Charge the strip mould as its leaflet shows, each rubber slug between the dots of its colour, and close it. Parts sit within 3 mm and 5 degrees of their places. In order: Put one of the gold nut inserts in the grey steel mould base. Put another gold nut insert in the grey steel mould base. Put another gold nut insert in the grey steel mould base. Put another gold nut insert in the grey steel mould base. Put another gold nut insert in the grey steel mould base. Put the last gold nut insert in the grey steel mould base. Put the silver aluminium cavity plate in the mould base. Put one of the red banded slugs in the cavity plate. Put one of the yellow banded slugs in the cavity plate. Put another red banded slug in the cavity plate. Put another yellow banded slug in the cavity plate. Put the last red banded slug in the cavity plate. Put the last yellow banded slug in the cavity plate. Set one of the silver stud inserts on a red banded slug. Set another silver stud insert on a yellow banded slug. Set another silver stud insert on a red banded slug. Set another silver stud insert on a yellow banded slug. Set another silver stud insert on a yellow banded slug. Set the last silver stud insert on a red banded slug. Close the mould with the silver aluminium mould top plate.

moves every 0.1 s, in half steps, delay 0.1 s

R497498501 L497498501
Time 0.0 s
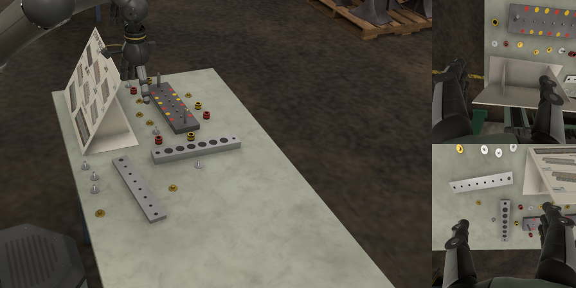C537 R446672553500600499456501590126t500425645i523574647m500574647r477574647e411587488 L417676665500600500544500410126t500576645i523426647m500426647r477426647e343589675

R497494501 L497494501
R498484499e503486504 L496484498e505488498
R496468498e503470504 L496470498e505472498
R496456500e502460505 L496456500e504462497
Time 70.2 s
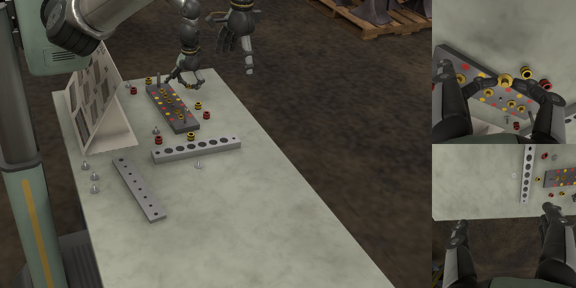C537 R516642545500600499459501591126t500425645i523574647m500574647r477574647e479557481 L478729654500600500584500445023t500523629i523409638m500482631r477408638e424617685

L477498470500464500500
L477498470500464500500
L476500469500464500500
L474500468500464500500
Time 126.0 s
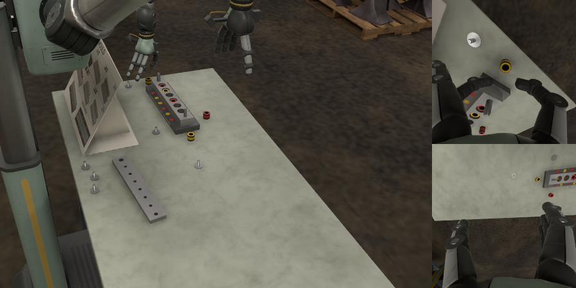C537 R515642545500600499459501591126t500425645i523574647m500574647r477574647e479557481 L435730686500600500550500587036t500528629i523400631m500474631r477399631e377616705

L501512498
L502506496
hold
hold
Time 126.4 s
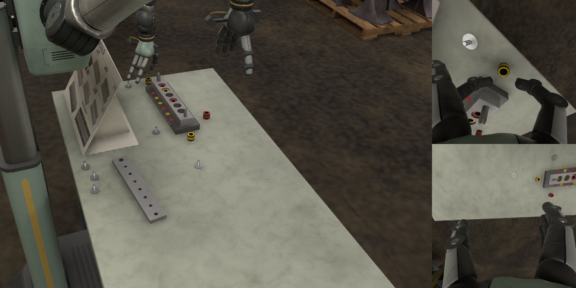C537 R516642545500600499459501591126t500425645i523574647m500574647r477574647e479557481 L435733686500600500549500587036t500528629i523400631m500474631r477397629e378617705

hold
hold
L499520497
L497542496
L496540495
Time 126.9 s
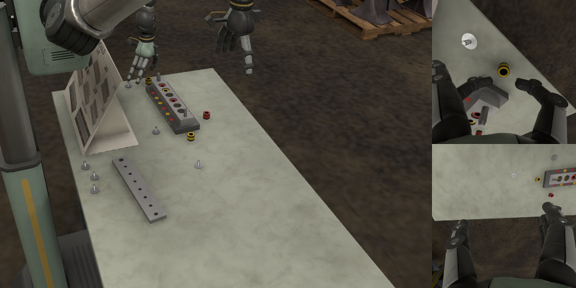C537 R515642545500600499459501591126t500425645i523574647m500574647r477574647e479557481 L435735686500600500549500587036t500528629i523400631m500474631r477397629e379618704

L499524497
L499510497
hold
hold
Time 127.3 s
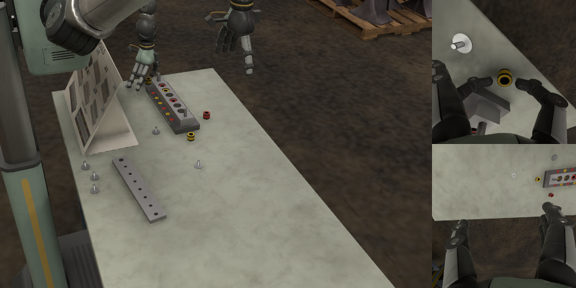C537 R516642545500600499459501591126t500425645i523574647m500574647r477574647e479557481 L435742686500600500549500587036t500528629i523400631m500474631r477397629e381621704

hold
Lt500498500i500498498m500502500
Lt500495500m500505500
hold
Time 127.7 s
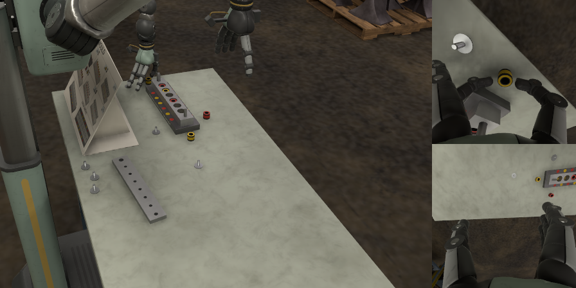C537 R516642545500600499459501591126t500425645i523574647m500574647r477574647e479557481 L435741686500600500549500587035t500527629i523400632m500475631r477397629e381621704

L498498499t500496500i500497497m500505500
Lt500497500m500505500
Lm500505500
Lt500497500m500505500
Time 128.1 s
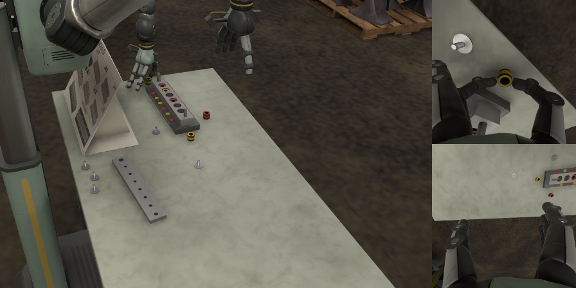C537 R516642545500600499459501591126t500425645i523574647m500574647r477574647e479557481 L435741686500600500549500587024t500523629i523401632m500481631r477397629e381621704

Lt500496500m500505500
Lt500501500m500501500
Lt500499498i500498498m500504498r500502502
Lt500498498i500501501m500505497r500506505
Li500503502r500506505
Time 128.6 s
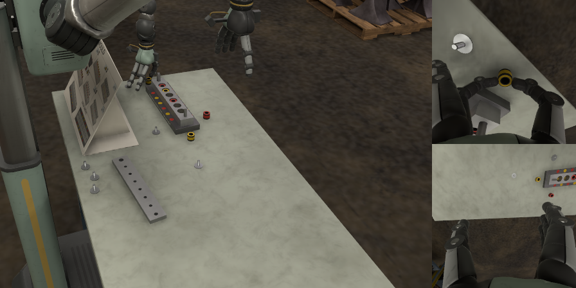C537 R515642545500600499459501591126t500425645i523574647m500574647r477574647e479557481 L435741686500600500549500587021t500522629i523401632m500484631r477397629e381621704

Lt500496498i500503502m500505498r500506505
Li500503502r500506505
Li500506504r500506505
L498498499i500507504r500504503
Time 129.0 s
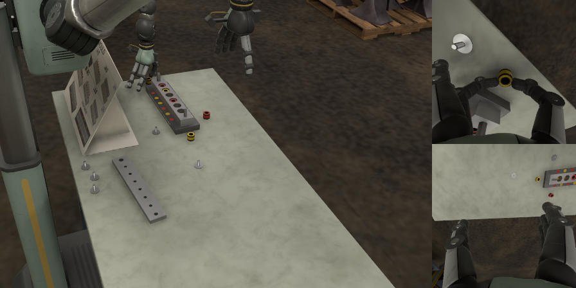C537 R516642545500600499459501591126t500425645i523574647m500574647r477574647e479557481 L435741686500600500549500587020t500521629i523405635m500484630r477404635e381621704

L498490499i500506504r500501500
L499478497i500505503
L501460494t500496498i500506503m500507497r500499499
L499444486502502501500i500506503r500499499
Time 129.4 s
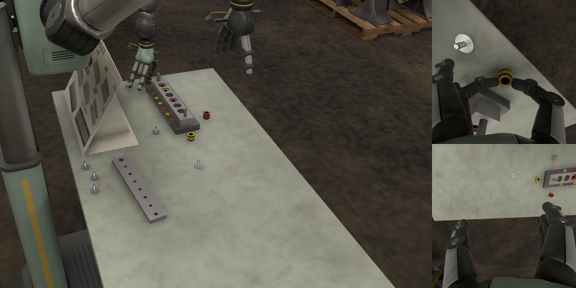C537 R516642545500600499459501591126t500425645i523574647m500574647r477574647e479557481 L435740686500600500549500587019t500521629i523412640m500485630r477410639e380620704

L501432464502506501500i500506503
L504430441500512500500e513470500
L512442422500516500500i500504502r500497498
L524460413499518502500
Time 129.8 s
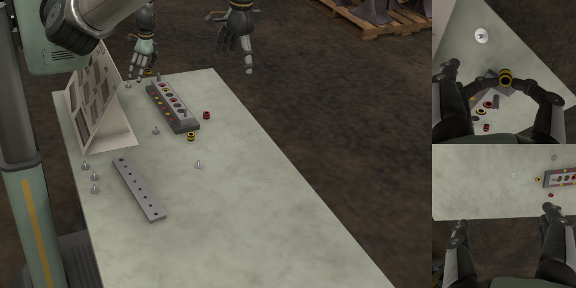C537 R515642545500600499459501591126t500425645i523574647m500574647r477574647e479557481 L435726679500600500553500585019t500521629i523419643m500485630r477414642e379614705

L540476412499518502500
L552486414500520500500
L562494417500520500500
L567498425499518502500e604502458
